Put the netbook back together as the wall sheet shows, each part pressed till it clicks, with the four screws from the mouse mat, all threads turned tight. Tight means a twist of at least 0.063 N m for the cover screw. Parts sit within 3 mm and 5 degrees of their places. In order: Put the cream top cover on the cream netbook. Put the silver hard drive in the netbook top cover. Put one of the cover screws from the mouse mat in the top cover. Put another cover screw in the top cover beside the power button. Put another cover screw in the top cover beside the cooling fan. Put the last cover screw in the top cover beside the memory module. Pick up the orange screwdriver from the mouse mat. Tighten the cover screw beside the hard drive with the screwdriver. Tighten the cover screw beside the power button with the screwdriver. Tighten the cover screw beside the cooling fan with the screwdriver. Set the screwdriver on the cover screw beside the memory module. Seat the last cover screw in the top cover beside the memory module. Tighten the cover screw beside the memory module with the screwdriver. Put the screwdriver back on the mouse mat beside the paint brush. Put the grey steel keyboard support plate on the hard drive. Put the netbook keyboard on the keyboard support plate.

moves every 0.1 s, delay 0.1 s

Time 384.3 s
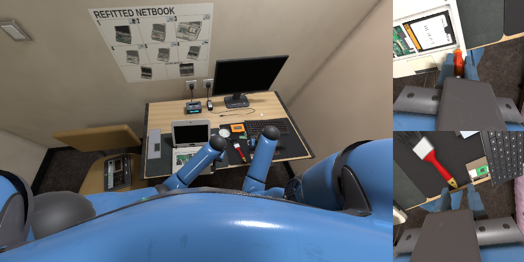C560 R581691320499600500599501489033e550651249 L520690308500600500590500456020e461647257 E495560

L500504500500556500500
L500504500500555500500
L499504500500555500500
L499504500500556500500
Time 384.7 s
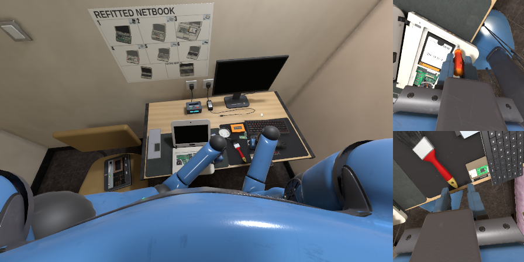C560 R581691320499600500599501489033e550651249 L520690308500600500527500404020e461647257 E495560

L499504500500556500500
L500504501500555500500
L500504501500555500500
L500504500500556500500
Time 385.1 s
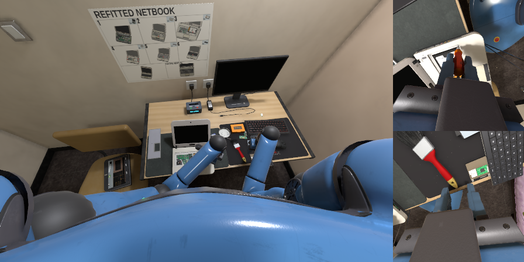C560 R581691320499600500599501489033e550651249 L520690308500600500447499415020e461647257 E495560

L500504500500556500500
L500504500500555500500
L499504500500555499500
L499503500500555499500
